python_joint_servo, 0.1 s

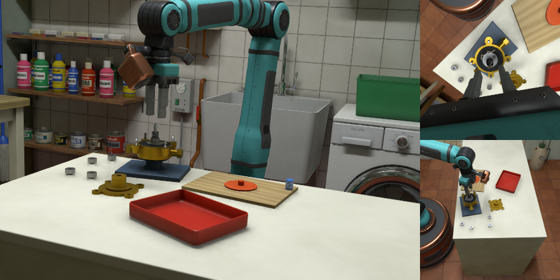R joints 1 -12 110 0 82 11, 529 -11 156, 0 0 -100, 22 98 0, 35. Camera 1495 763 351, -83 -52 -21, -54 84 6
arm.servo_j([0.023, -0.217, 1.924, 0.000, 1.431, 0.199])
arm.gripper.move(0.035)

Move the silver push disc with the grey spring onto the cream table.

arm.servo_j([0.022, -0.214, 1.957, 0.000, 1.396, 0.199])
arm.gripper.move(0.022)
